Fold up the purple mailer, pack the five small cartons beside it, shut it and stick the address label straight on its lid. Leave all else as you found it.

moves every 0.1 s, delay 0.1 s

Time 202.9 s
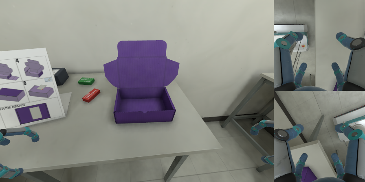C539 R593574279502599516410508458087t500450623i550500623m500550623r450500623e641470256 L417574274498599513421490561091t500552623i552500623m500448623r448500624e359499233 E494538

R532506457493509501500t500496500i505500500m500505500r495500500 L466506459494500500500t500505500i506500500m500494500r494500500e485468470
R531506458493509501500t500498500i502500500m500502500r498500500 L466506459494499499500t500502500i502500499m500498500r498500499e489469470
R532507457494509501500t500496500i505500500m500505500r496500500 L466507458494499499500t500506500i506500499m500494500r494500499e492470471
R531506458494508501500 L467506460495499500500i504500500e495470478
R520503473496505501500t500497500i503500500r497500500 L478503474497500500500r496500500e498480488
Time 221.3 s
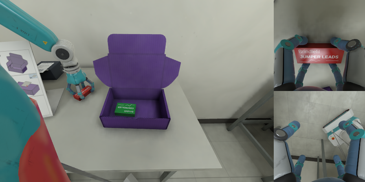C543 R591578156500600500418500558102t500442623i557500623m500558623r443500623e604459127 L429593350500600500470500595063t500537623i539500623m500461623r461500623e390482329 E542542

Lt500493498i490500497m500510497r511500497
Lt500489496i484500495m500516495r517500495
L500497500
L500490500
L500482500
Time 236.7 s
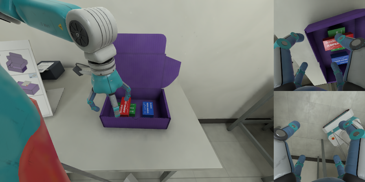C543 R591577156500600500418500558102t500442623i557500623m500558623r443500623e604459127 L477566307500600500457500590084t500549623i548500623m500451623r451500623e413500336 E542542

L501499500500500500500
hold
L499499500 B499500506
B499500517
B498500531
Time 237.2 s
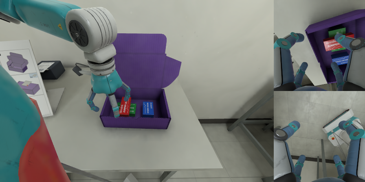C543 R591577156500600500418500558102t500442623i557500623m500558623r443500623e604459126 L477567307500600500457500590084t500549623i548500623m500451623r451500623e413500337 E542542

R500499501 B497501543
L499499500 B496501554
L499499500 B496502562
B495503571
B495504577
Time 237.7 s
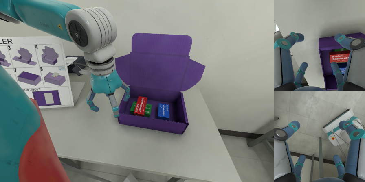C543 R591577156500600500418500558102t500442623i557500623m500558623r443500623e602459124 L477567307500600500457500590084t500549623i548500623m500451623r451500623e415500338 E542542

R500499501 B494506582
L499499500 B494507585
B494508585
B494510581
B493511576
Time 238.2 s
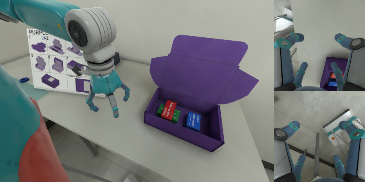C543 R591577157500600500418500558102t500442623i557500623m500558623r443500623e602459124 L477567307500600500457500590084t500549623i548500623m500451623r451500623e415500338 E542542

B492513568
B493515559
B494516549
R500499500 B494517537
L501499500 B494518524
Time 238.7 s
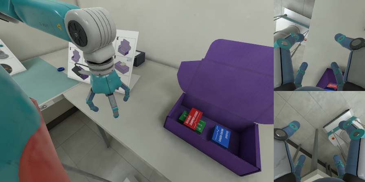C543 R591577156500600500418500558102t500442623i557500623m500558623r443500623e603459126 L477567307500600500457500590084t500549623i548500623m500451623r451500623e413500337 E542542

R499499498 B495519514
B497520514
B499520522
B500520530
B501521537
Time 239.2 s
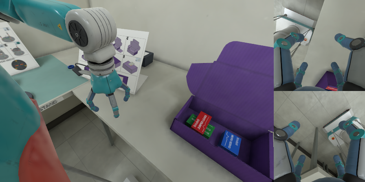C542 R591577156500600500418500558102t500442623i557500623m500558623r443500623e603459126 L477567307500600500457500590084t500549623i548500623m500451623r451500623e414500337 E542542

B502521547
B503523553
R500499501 B504524559
L499499501 B505525565
B506526570
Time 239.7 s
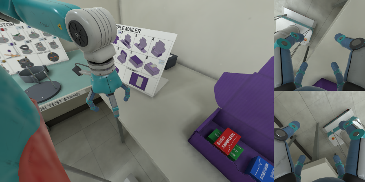C543 R591577156500600500418500558102t500442623i557500623m500558623r443500623e601459123 L477567307500600500457500590084t500549623i548500623m500451623r451500623e415500338 E542542

B507528568
B508529568
B509531566
B510532565
B511534557
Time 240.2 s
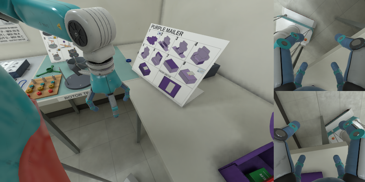C543 R591577157500600500418500558102t500442623i557500623m500558623r443500623e601459123 L477566307500600500457500590084t500549623i548500623m500451623r451500623e415500338 E542542

B510535547
L500499500 B509535539
B508537530
R499499499 B507538519
B505539509
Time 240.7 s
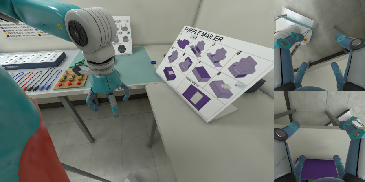C543 R591577156500600500418500558102t500442623i557500623m500558623r443500623e603459125 L477566307500600500457500590084t500549623i548500623m500451623r451500623e413500337 E542542

L501499500 B503539498
R499498498
hold
hold
hold
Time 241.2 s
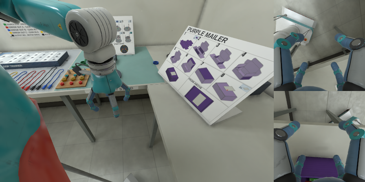C543 R591577156500600500418500558102t500442623i557500623m500558623r443500623e604459127 L477567307500600500457500590084t500549623i548500623m500451623r451500623e412500336 E542542

R499499499
hold
hold
B500500500
E490500
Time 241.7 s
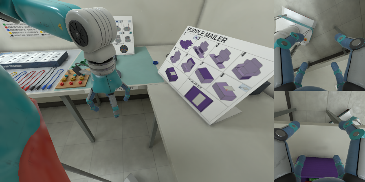C543 R591577156500600500418500558102t500442623i557500623m500558623r443500623e604459127 L477567307500600500457500590084t500549623i548500623m500451623r451500623e412500336 E542542

E468500
E437500
E406500
E378500
E357500
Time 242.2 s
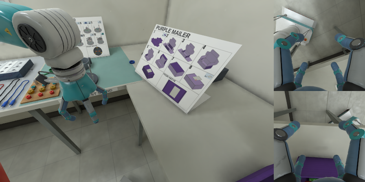C543 R607577185500600500406500533102t500442623i557500623m500558623r443500623e628459160 L456567299500600500434500575084t500549623i548500623m500451623r451500623e386500308 E526542

E344500
E340500
E345500
E359500
E382500
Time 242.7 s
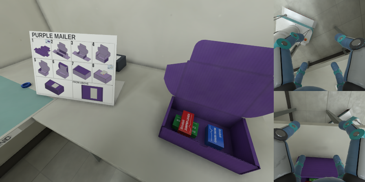C543 R605577279500600500412500453102t500442623i557500623m500558623r443500623e638459278 L419567246500600500400500502084t500549623i548500623m500451623r451500623e364500201 E479542

E411500
E445500
hold
hold
hold
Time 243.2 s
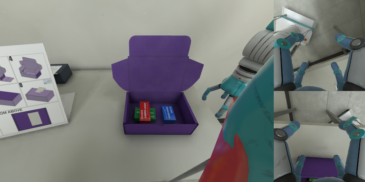C543 R578577316500600500436500423102t500442623i557500623m500558623r443500623e609459327 L419567215500600500407500464084t500549623i548500623m500451623r451500623e385500152 E456542

hold
hold
hold
R500500521499494500500
R499502543499488501500
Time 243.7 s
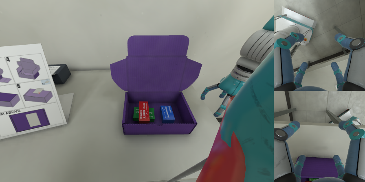C543 R578577317500600500437500422102t500442623i557500623m500558623r443500623e608459328 L419567214500600500407500463084t500549623i548500623m500451623r451500623e385500151 E456542

R495502554499488501500
R493501553499491501500
R489499551500497500500
R486498550500503499500
R483498550501509499500
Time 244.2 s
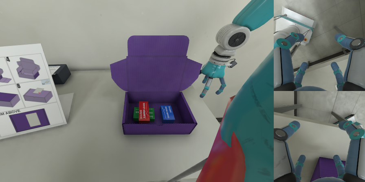C543 R574578345499600499449499414102t500442623i557500623m500558623r443500623e603459332 L419567214500600500407500463084t500549623i548500623m500451623r451500623e385500151 E456542

R481497549501512499500
R480497547501510499500
R479496547501507499500
R478495547501500500500
R478493543500494501500e476513513
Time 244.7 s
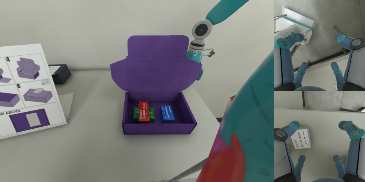C543 R564577372501600500436500423102t500442623i557500623m500558623r443500623e594465339 L419567214500600500407500463084t500549623i548500623m500451623r451500623e385500151 E456542

R486495526500494501500
R495497509
hold
hold
hold
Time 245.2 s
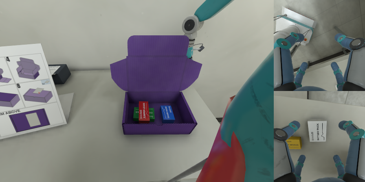C543 R559575381500600500441500419102t500442623i557500623m500558623r443500623e587468342 L419566214500600500407500463084t500549623i548500623m500451623r451500623e385500151 E456542

hold
R501512502500499500500
R501524504
R501528503
R500524502
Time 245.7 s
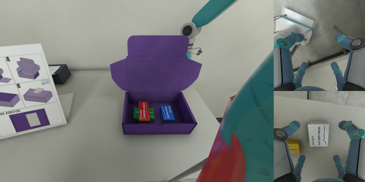C543 R559582382500600500442500419102t500442623i557500623m500558623r443500623e585472343 L419566214500600500407500463084t500549623i548500623m500451623r451500623e385500151 E456542

R500521500
R500518500
R501511500
hold
hold
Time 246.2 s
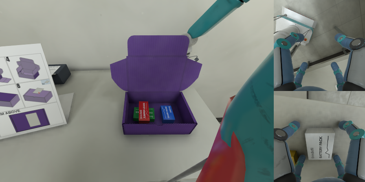C543 R559592383500600500442500419102t500442623i557500623m500558623r443500623e582482344 L419566214500600500407500463084t500549623i548500623m500451623r451500623e386500151 E456542

R500498499500499500500t500507500i497500500m500496500r504500500
Rt500514500i489500500m500488500r512500500
R500499500i489500500m500488500r512500500
Ri489500500m500488500r512500500
Ri489500500m500488500r512500500
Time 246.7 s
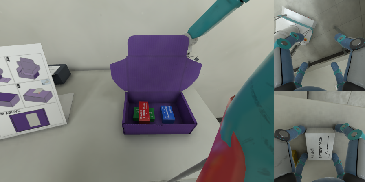C543 R559592383500600500442500418079t500455623i548500623m500547623r453500623e582482344 L419566214500600500407500463084t500549623i548500623m500451623r451500623e386500151 E456542

Rt500502500i490500500m500495500r505500500
Rt500504500i499500500m500501500r499500500
Rt500502500i497500500m500496500r504500500
Rt500506499i490500498m500488498r513500498
Rt500510498i483500496m500481496r520500496
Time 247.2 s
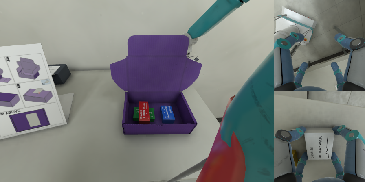C543 R559592383500600500442500418073t500457623i543500624m500543623r457500623e582482344 L419566214500600500407500463084t500549623i548500623m500451623r451500623e385500151 E456542

R500497500t500511498i482500496m500481496
R500490500r519500496
R500482500
R501478500e505481500
R501479499
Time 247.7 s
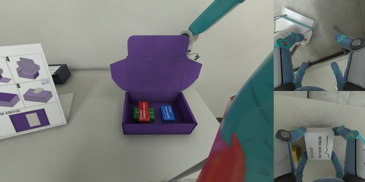C543 R559587383500600500442500418070t500458623i541500623m500541623r459500623e583479344 L419566214500600500407500463084t500549623i548500623m500451623r451500623e386500151 E456542

R500486500
hold
hold
hold
hold
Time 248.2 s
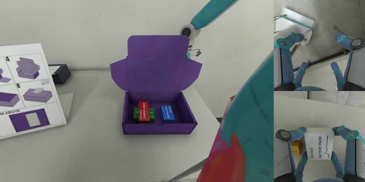C543 R559583383500600500442500418070t500458623i541500623m500541623r459500623e584474344 L419566214500600500407500463084t500549623i548500623m500451623r451500623e385500151 E456542

R512494481498495500500
R524490463495490501500
R529488453494490502500
R526488452495493502500
R521488452497498501500
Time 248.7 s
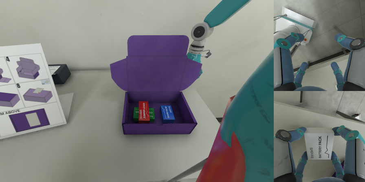C543 R568580368499600493452494412070t500458623i541500623m500541623r459500623e593468340 L419566214500600500407500463084t500549623i548500623m500451623r451500623e385500151 E456542

R518488450498503501500
R515487449499508501500m499482496
R514487449500510501500i484501497m499482496
R513487449500510501500i484501497m499482496
R511487449500510501500i484501497m498482496r518501496
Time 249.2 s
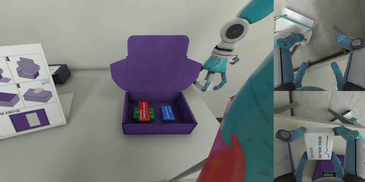C543 R576574341496600492444491418070t500458623i541500623m500541623r459500623e605457330 L419566214500600500407500463084t500549623i548500623m500451623r451500623e385500151 E456542

R503486451500509501500i484501497m498482496r518501496
R493485454500506501500i484501497m498482496r518501496
R474487470499500499500i484501497m498482496r518501496
R457490487498495498500i484501497m498482496r518501496
R448492497498494498500i484501497m498482496r518501496e478518525
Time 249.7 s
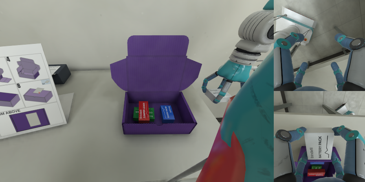C542 R571567320496600492437491422070t500458623i541500623m500541623r459500623e610451324 L419566214500600500407500463084t500549623i548500623m500451623r451500623e385500152 E456542

R446495499500495498500i484501497m498482496r518501496e472522529
R446499498502498498500i484501497m498482496r518501496e465526531
R448504493503503498500i484501497m498482496r518501496
R448507493505506499500i484501497m498482496r518501496
R453513492506508499500i484501497m498482496r518501496
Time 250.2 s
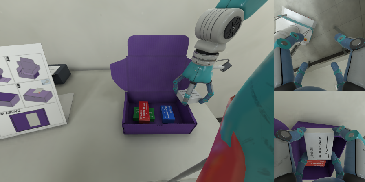C543 R542567317500600494439495421070t500458623i541500623m500541623r459500623e595464338 L419566214500600500407500463084t500549623i548500623m500451623r451500623e385500151 E456542

R467524493505507500500i484501497m498482496r518501496
R483533496503504500500i484501497m498482496r518501496
R494532498i484501497m498482496r518501496
R499524499t500508499i488501498m498487498r514501498
R501512499t500503500i496500500m499495500r505500500
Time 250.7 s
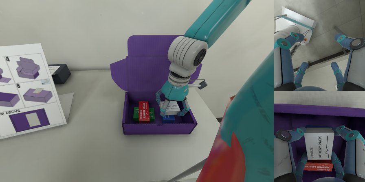C543 R530582316500600500433500426070t500458623i541500623m500541623r459500623e578482345 L419566214500600500407500463084t500549623i548500623m500451623r451500623e385500151 E456542

R501503500t500499500i501500500m500501500r499500500
Rt500498500i502500500m500502500r498500500
Rt500497500i503500500m500503500r497500500
Rt500496500i504500500m500504500r496500500
Rt500491500i510500500m500509500r491500500
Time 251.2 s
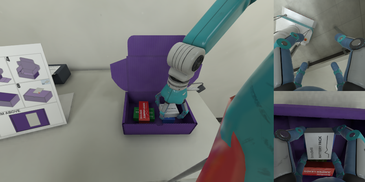C543 R530584316500600500433500426076t500455623i544500623m500544623r456500623e577485345 L419566214500600500407500463084t500549623i548500623m500451623r451500623e385500151 E456542

Rt500493500i508500500
Rt500496500m500505500r495500500
hold
hold
hold
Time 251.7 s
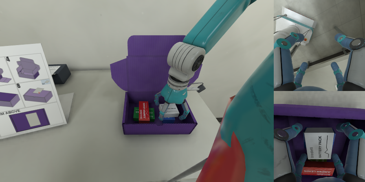C543 R530584316500600500433500426091t500448623i552500623m500552623r448500623e577485345 L419566214500600500407500463084t500549623i548500623m500451623r451500623e385500151 E456542

R501476499t500502500i499500500m500499500r501500500
R504456500500499500500
R518460501498495499500t500501500
R535476501497490499500i499500500
R547491501496487499500
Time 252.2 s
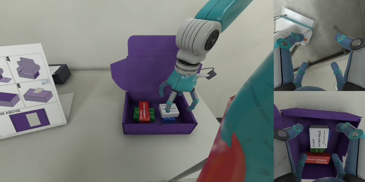C543 R535570316501600498437499423088t500449623i551500623m500551623r449500623e583474344 L419566214500600500407500463084t500549623i548500623m500451623r451500623e386500151 E456542

R552501502495486499500
R552505504496486499500
R553506507498486500500
R552507513501489503500
R549509519503491506500
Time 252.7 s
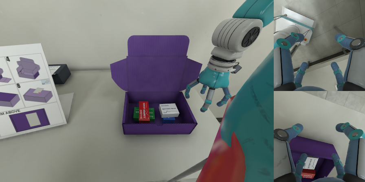C543 R562572318502600493458495409088t500449623i551500623m500551623r449500623e601461334 L419566214500600500407500463084t500549623i548500623m500451623r451500623e385500151 E456542

R544509527505492507500
R535509534506493508500
R516509542505493506500
R497507547502493502500
R482505550501493500500e480510519
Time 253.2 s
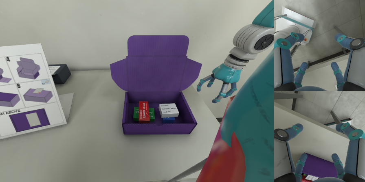C543 R579577336491600501471498404088t500449623i551500623m500551623r449500623e608456327 L419566214500600500407500463084t500549623i548500623m500451623r451500623e385500151 E456542

R475503549500494499500
R473500548500498498500
R474499546500503498500
R474497547502508499500
R474496546503512499500
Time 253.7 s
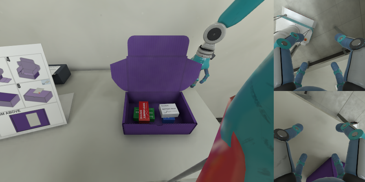C543 R566579362493600501474499404088t500449623i551500623m500551623r449500623e597462337 L419567214500600500407500463084t500549623i548500623m500451623r451500623e385500151 E456542

R474496546503514498500
R474496546503514498500e472513514
R474495547503514499500e470513514
R474495546503514499500e468516512
R474495546503515499500e465518511
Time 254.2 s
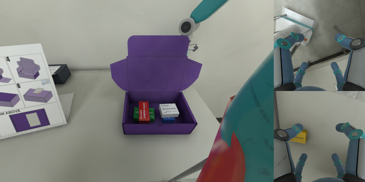C543 R552577388496600507450504413088t500449623i551500623m500551623r449500623e583468344 L419567214500600500407500463084t500549623i548500623m500451623r451500623e386500151 E456542

R476496543503514499500
R485497527502508499500
R496498509
hold
hold
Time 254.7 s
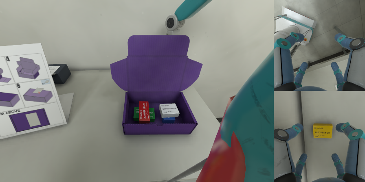C543 R544575402499599510437507422088t500449623i551500623m500551623r449500623e570476348 L419566214500600500407500463084t500549623i548500623m500451623r451500623e386500151 E456542

hold
hold
R500512499
R501524498500499500500
R501528498
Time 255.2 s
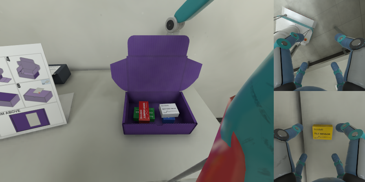C543 R544579402499599510438508422088t500449623i551500623m500551623r449500623e570477348 L419566214500600500407500463084t500549623i548500623m500451623r451500623e385500151 E456542

R501524499
R500521499
R500519499
R500511499
R501503499
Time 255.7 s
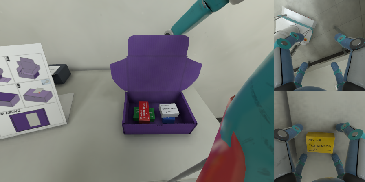C543 R544591402499599510438507422088t500449623i551500623m500551623r449500623e565490346 L419566214500600500407500463084t500549623i548500623m500451623r451500623e385500151 E456542

hold
Rt500503500i496500500m500496500r503500500
Rt500511500i488500500m500488500r511500500
Rr511500500
Rt500509500i488500500m500488500r512500500
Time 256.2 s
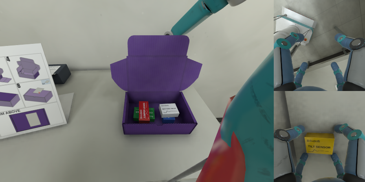C543 R544592402499599510438507422077t500456623i545500623m500546623r455500624e565491346 L419566214500600500407500463084t500549623i548500623m500451623r451500623e386500151 E456542

Rt500511500i488500500m500488500r512500500
Rt500503500i498500500m500497500r502500500
Rt500505499i492500498m500492499r508500498
Rt500508497i487500496m500487497r514500496
R500498500t500512497i483500495m500483495r518500495
R500490500r516500495
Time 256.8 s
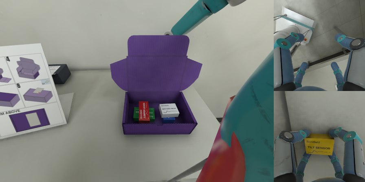C543 R544592402499599510438508422057t500465623i535500623m500535623r465500623e565491346 L419566214500600500407500463084t500549623i548500623m500451623r451500623e385500151 E456542

R500482500m500485496r515500496
R501478500e506480504
R501479500e506480502
R500486500e502488502
hold
